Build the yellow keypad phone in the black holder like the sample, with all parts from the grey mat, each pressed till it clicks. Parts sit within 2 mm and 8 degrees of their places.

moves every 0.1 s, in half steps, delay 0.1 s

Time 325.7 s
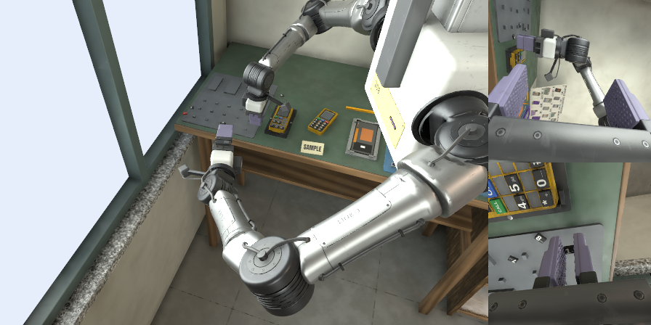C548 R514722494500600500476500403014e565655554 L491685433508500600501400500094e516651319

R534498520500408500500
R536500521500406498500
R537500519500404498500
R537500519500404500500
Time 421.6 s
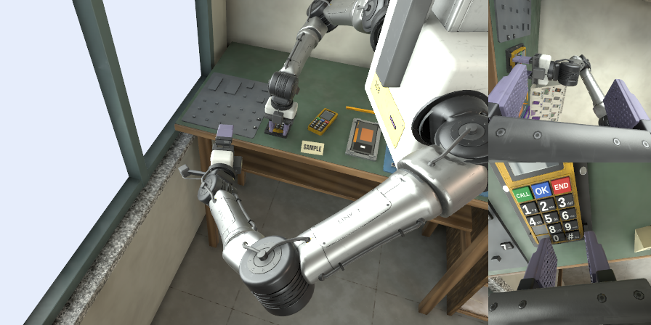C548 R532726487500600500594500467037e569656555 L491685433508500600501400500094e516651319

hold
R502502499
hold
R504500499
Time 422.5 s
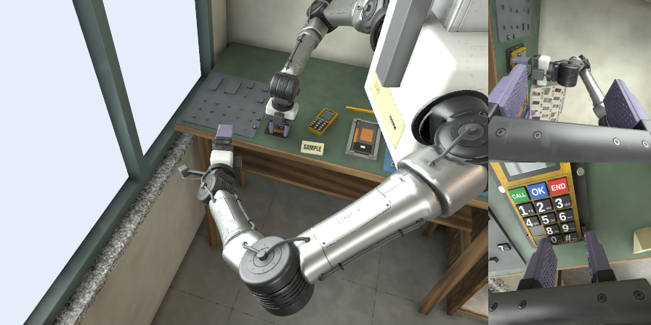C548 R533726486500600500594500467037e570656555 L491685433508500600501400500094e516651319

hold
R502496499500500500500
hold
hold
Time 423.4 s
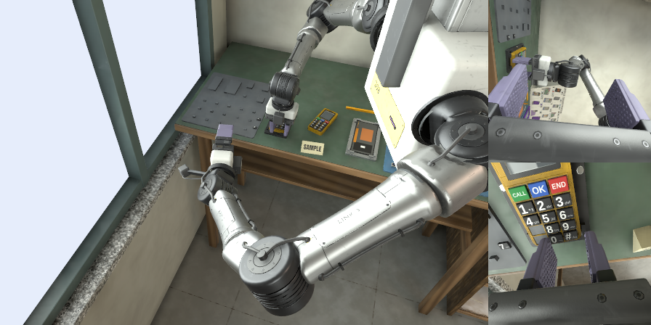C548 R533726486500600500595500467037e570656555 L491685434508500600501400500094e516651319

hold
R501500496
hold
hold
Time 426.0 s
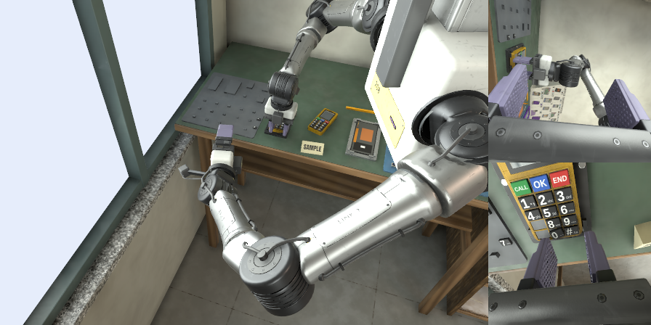C548 R532725485500600500595500468037e569656555 L491685433508500600500400500094e516651319

R494498509500478500500
R494500509500478500500
R495500505500484500500
hold
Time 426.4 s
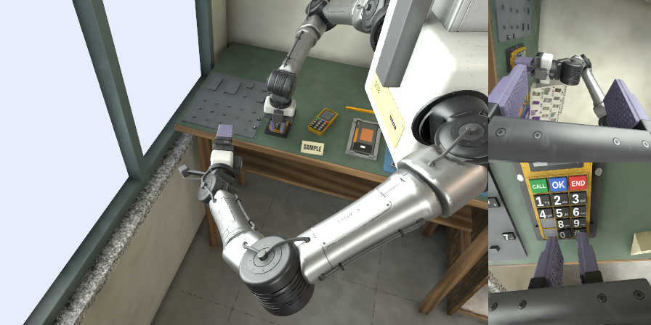C548 R531724487500600500598500481021e568654556 L491685433508500600500400500094e516651319

hold
hold
R502504500
R502508500
R502508500
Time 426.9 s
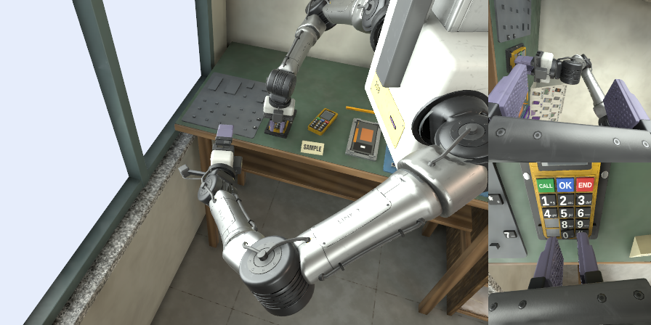C548 R530724487500600500599500485021e568654556 L491685433508500600500400500094e516651319

R500506500
hold
hold
hold
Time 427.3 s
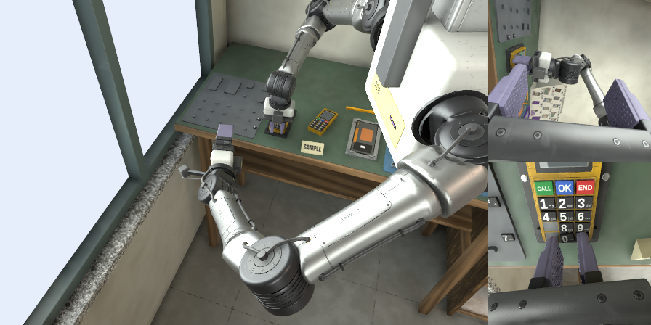C548 R530725487500600500599500484021e568655555 L491685433508500600500400500094e516651319

hold
hold
hold
R500500500500500500489
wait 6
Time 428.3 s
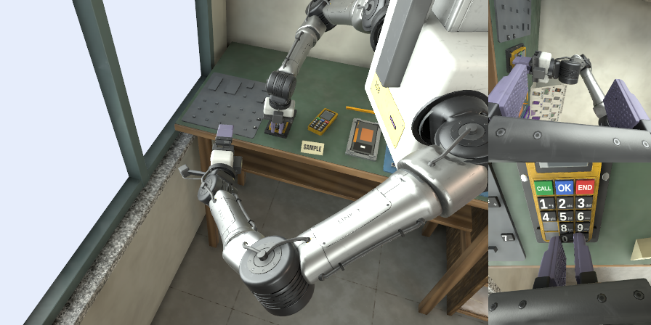C548 R530725487500600500599500484014e568655555 L491685433508500600500400500094e516651319

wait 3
R500498500
R500494500
R498488500500508500500
R498486501500518500500
R496486501500522500500
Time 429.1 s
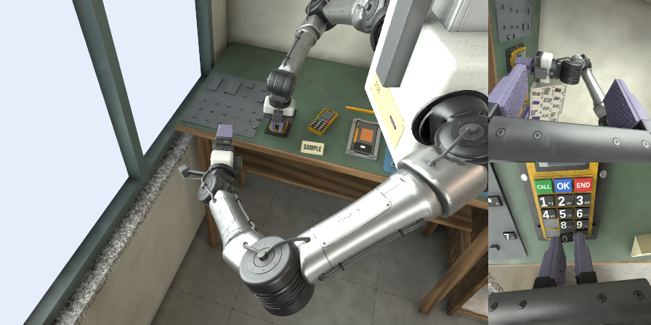C548 R530724487500600500598500481014e568654556 L491685433508500600500400500094e516651319

R496488501500522500500
hold
hold
hold
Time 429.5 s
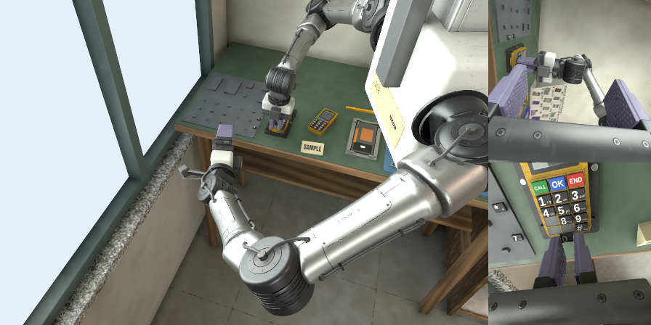C548 R530722487500600500595500469014e569654556 L491685433508500600500400500094e516651319

R502506500500502500500
R502512500
R500516498
R500516500
R500512500
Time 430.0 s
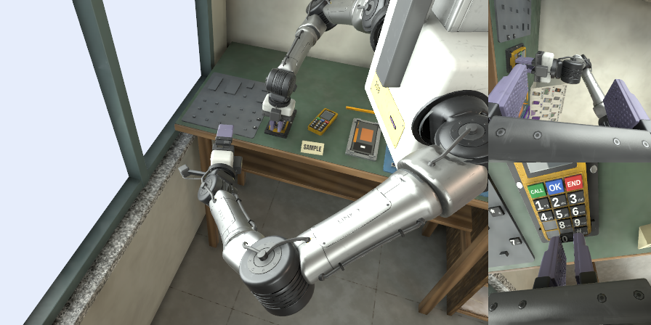C548 R530724487500600500595500468014e569655556 L491685433508500600500400500094e516651319

R500506500
hold
R500502500500500500514
R500502500500500500503
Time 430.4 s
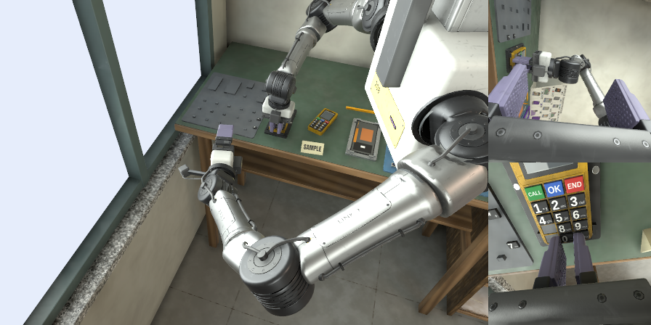C548 R530726487500600500595500468014e569656555 L491685433508500600500400500094e516651319

hold
hold
hold
hold
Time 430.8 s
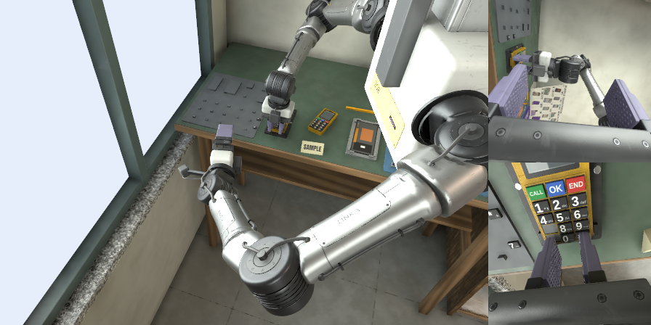C548 R530726487500600500595500468021e569656555 L491685434508500600501400500094e516651319

hold
hold
hold
R498494500
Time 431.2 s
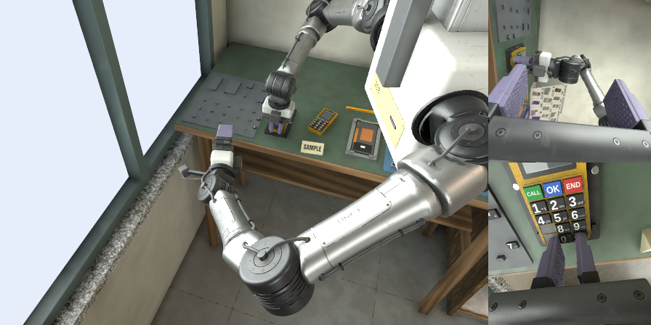C548 R530726487500600500595500468017e569656555 L491685433508500600500400500094e516651319

R497490503
R492490517
R487496530
R488504524
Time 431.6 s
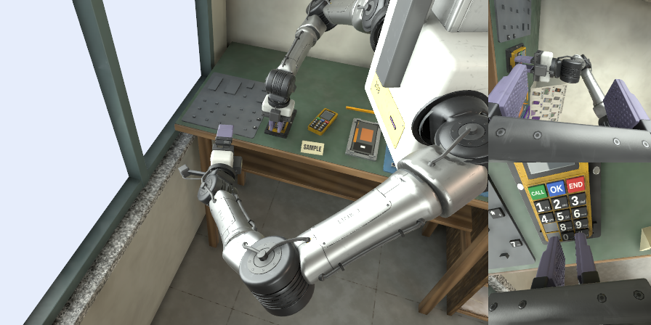C548 R529724489500600500595500468017e569654556 L491685433508500600500400500094e516651319

R494510509
R498514500
R500514500
hold
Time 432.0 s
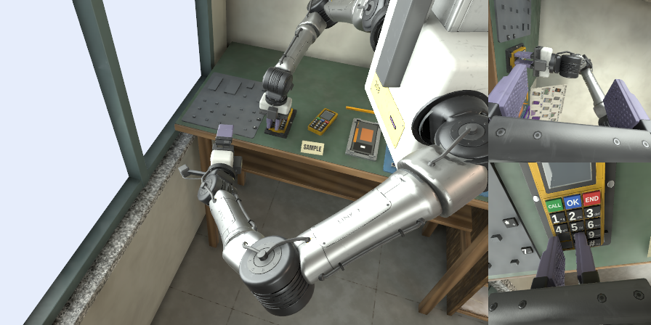C548 R528726492500600500595500468017e570653557 L491685433508500600500400500094e516651319

hold
hold
R502494499
R500480500500500502506
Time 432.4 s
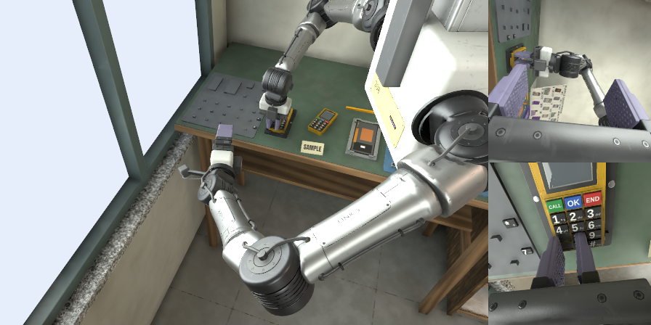C548 R528726492500600500595500468017e569653557 L491685434508500600501400500094e517651319

R490480500
R475490502
R452498501
R434500499e467514484
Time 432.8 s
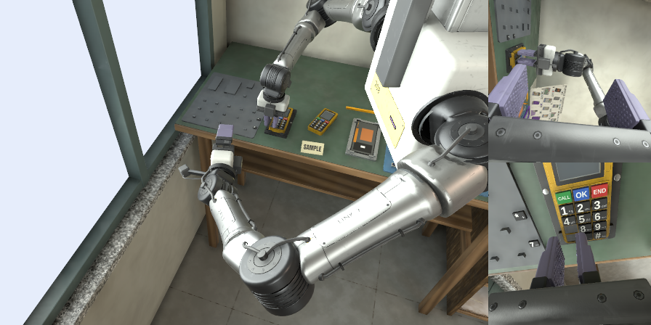C548 R525723492500600500595500468022e569652557 L491685434508500600500400500094e516651319

R434504499
R446508502
R469510501
R488508499
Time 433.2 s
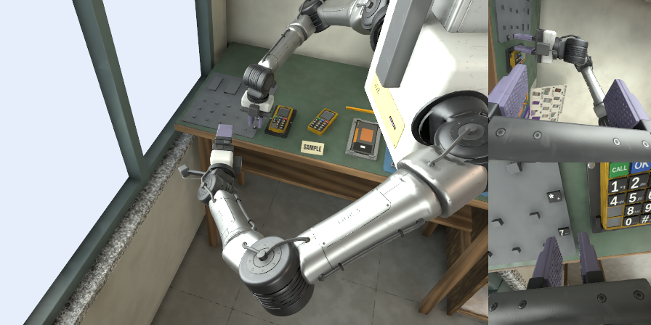C548 R512724492500600500595500468023e563655554 L491685433508500600501400500094e516651319

hold
R500502500
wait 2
R500510500
R500520500
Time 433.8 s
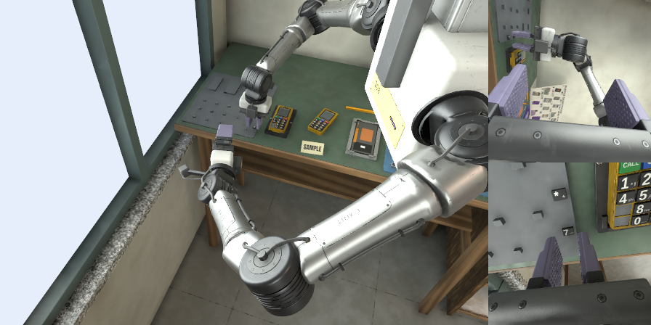C548 R511725492500600500595500468023e562656553 L491685433508500600500400500094e516651319

R500522500
R500518500
R500514500
R500508500
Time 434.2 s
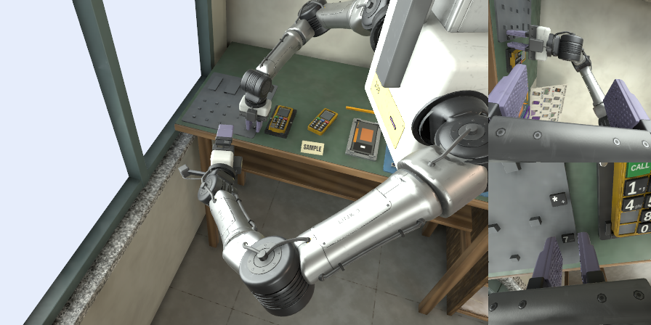C548 R511729492500600500595500468023e562658552 L491685433508500600500400500094e516651319

R500504500
hold
R500500500500500498487
hold
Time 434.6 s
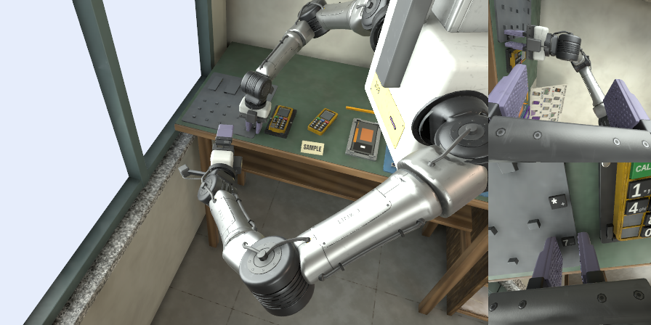C548 R511730492500600500595500468023e562658552 L491685433508500600501400500094e516651319

hold
hold
hold
hold
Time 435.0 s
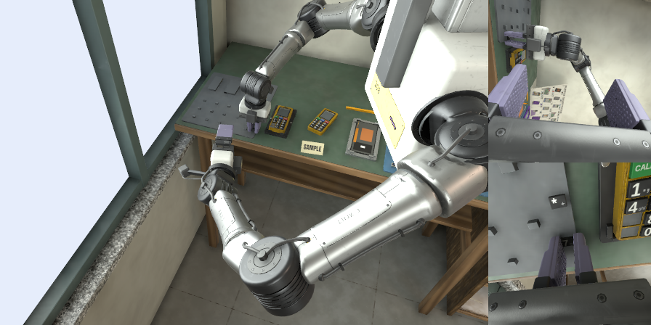C548 R511730492500600500595500468014e562659551 L491685433508500600500400500094e516651319

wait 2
R500484500
R504466501
R518460502
R538468505
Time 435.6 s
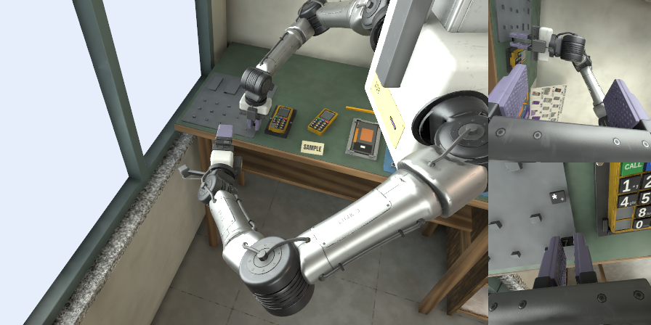C548 R512725492500600500595500468014e562657552 L491685433508500600501400500094e516651319

R565484505
R577498505
R561508504500500500500
R531510501
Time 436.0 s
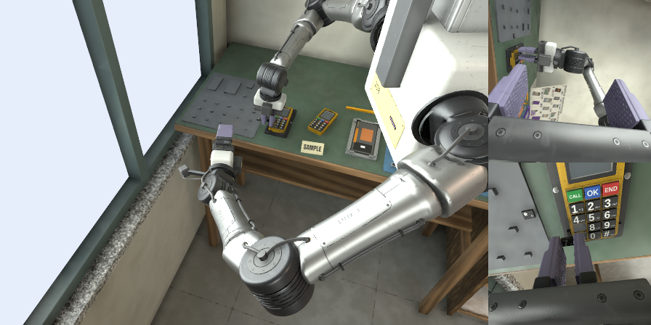C548 R525723493500600500595500468014e567651557 L491685433508500600500400500094e516651319

R508508500
hold
hold
hold
R500506500
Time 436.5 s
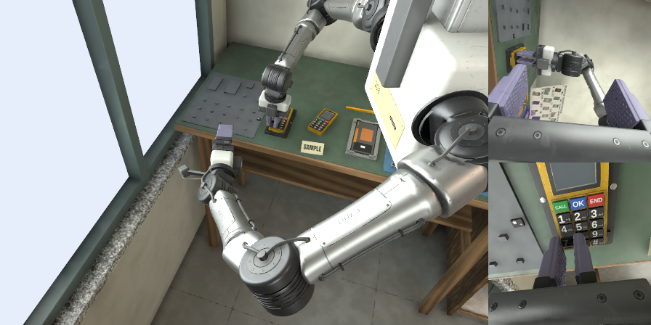C548 R527724493500600500595500468014e569650558 L491685433508500600500400500094e516651319

R502510500
R502510500
hold
R500502500
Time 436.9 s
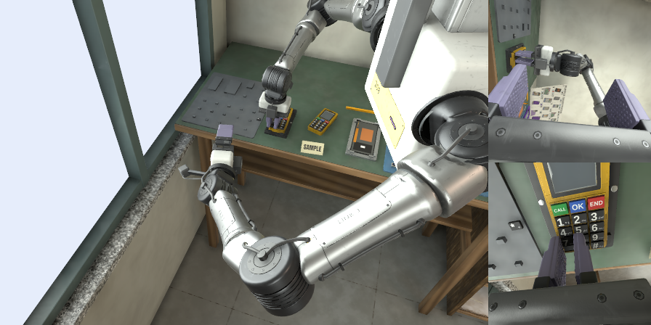C548 R527725493500600500595500468014e569651557 L491685433508500600500400500094e516651319

R500502500500500500514
R500502500500500500503
hold
hold
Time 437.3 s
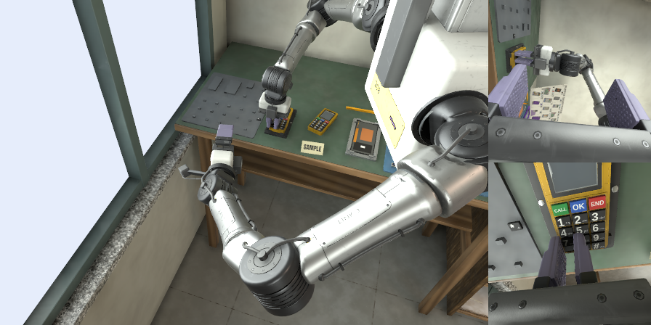C548 R527726493500600500595500468018e569651557 L491685433508500600501400500094e516651319

hold
hold
hold
hold
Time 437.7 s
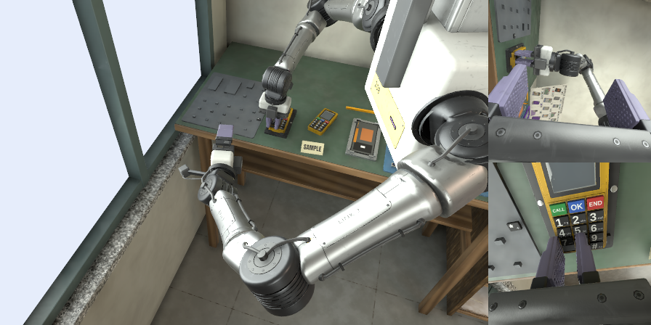C548 R527726493500600500595500468017e569651557 L491685433508500600500400500094e516651319

R498494501
R501490502
R511490505
R523496507
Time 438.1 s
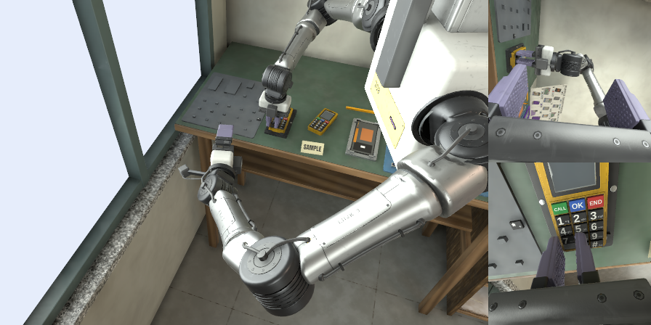C548 R528724493500600500595500468017e570651558 L491685433508500600501400500094e516651319

R519504506
R508510502
R500514500
R498514500
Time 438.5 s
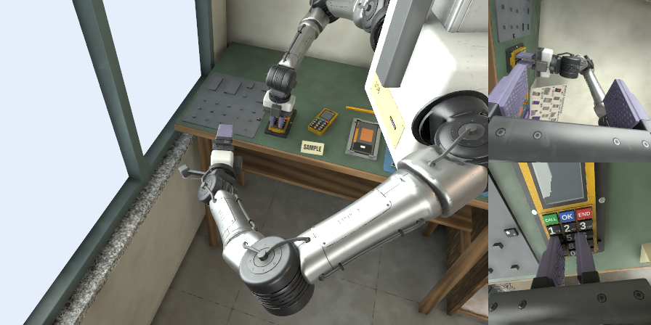C548 R531725494500600500595500468017e571649559 L491685434508500600500400500094e516651319

R500512500
hold
hold
R500494500
R500480502500500500506
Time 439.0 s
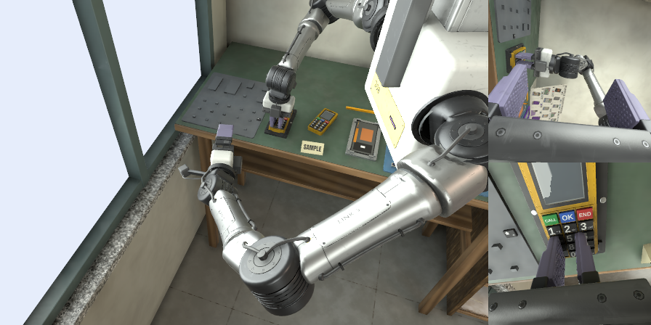C548 R531726494500600500595500468017e571649558 L491685434508500600501400500094e516651319

R488478506
R475490511
R453498518
R437500524
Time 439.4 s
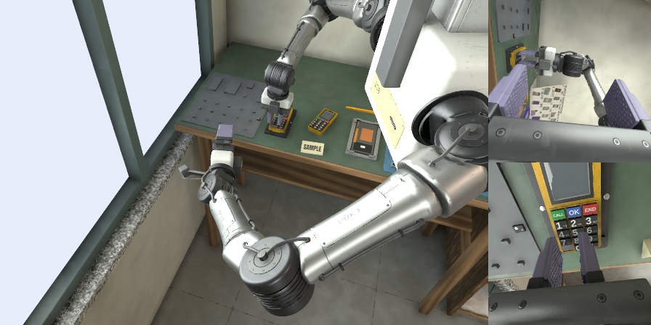C548 R528723496500600500595500468023e571648559 L491685434508500600500400500094e516651319

R436502528
R449508525
R470510514
R487510505
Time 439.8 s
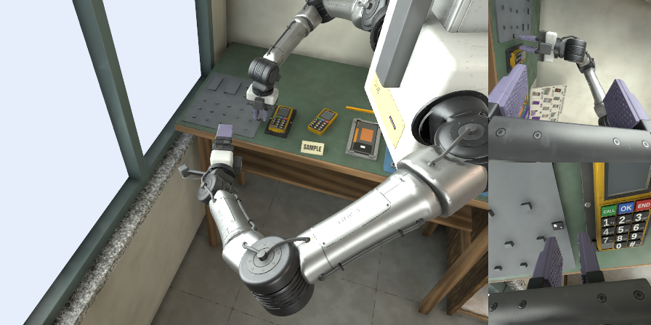C548 R516723501500600500595500468023e567649558 L491685434508500600501400500094e516651319

hold
hold
hold
R500510500500502500500
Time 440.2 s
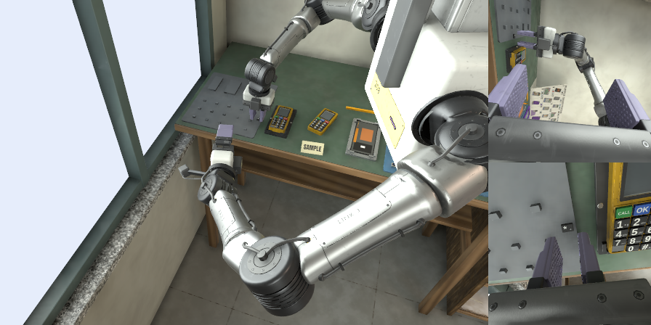C548 R515725502500600500595500468023e567650557 L491685433508500600500400500094e516651319

R500520500
R500524498
R500520500
R500514500
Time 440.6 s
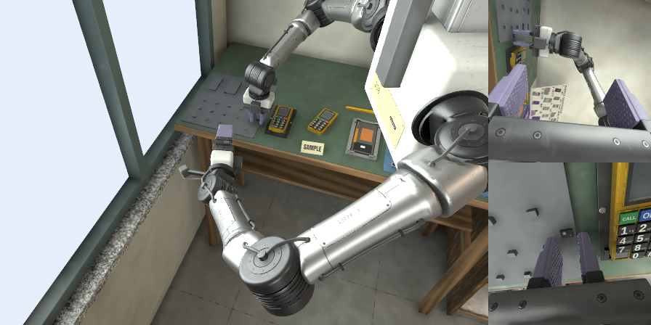C548 R515728502500600500595500468023e567651557 L491685433508500600500400500094e516651319

R500508500
hold
hold
R500500500500500500487
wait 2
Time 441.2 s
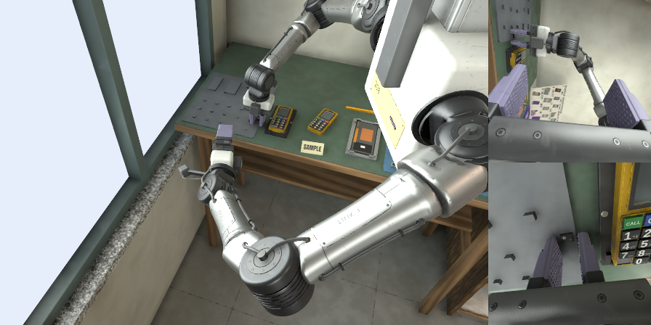C548 R515730502500600500595500468023e567652556 L491685433508500600500400500094e516651319

hold
hold
hold
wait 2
R500482500
